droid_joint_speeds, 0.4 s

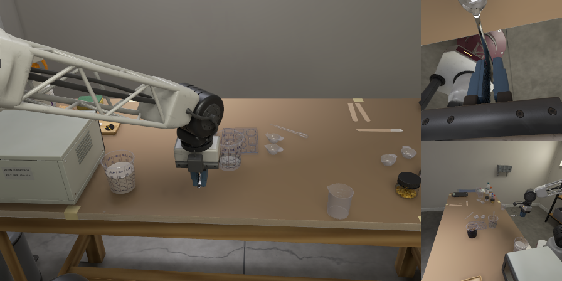R joints -11 -46 44 122 5 55 -36, 387 84 138, 8 8 -99, 70 -72 -1, 8. Camera -41 -513 681, 53 67 -52, 77 -64 -5

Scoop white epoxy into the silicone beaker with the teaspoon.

[0.50, 0.18, 0.10, -0.22, 0.05, -0.01, -0.64, 1.00]
